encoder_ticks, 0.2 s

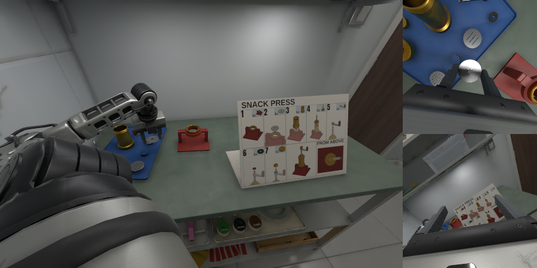R joints 55 44 -7 135 -106 68 40, 407 -124 1218, 68 73 -7, 68 -67 -31, 110. L joints -50 61 60 115 -119 100 74, 247 565 864, 4 24 -97, 98 -21 -2, 52. Torso joints 343. Base. Head 50 36. Camera 96 67 1232, 52 62 -59, 76 -64 0
2673,2553,1965,3586,838,2820,2506,110,1483,2742,2727,3354,697,3189,2888,52,343,0,0,2048,2616,2457

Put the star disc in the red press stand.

2674,2553,1965,3585,839,2820,2507,110,1478,2801,2739,3334,766,3162,2759,50,343,0,0,2048,2614,2457
